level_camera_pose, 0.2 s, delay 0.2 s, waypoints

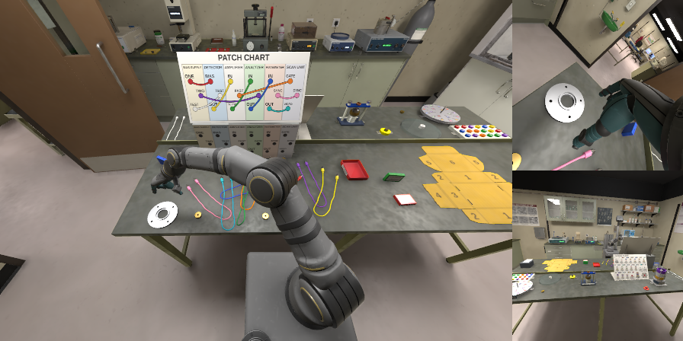R -339 555 357, -3 100 0, -100 -3 2, 61, tips 13 -11 103, 13 89 104, 5 37 63. Base. Head 0 50. Camera 688, 0 77 64, 100 0 0
R415639339497600500400497502061t500500500i500500500m500500500 B500500500 E500500

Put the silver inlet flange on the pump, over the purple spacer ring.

R412649336497600500400497502035t500519488i500483490m500500499 E503500
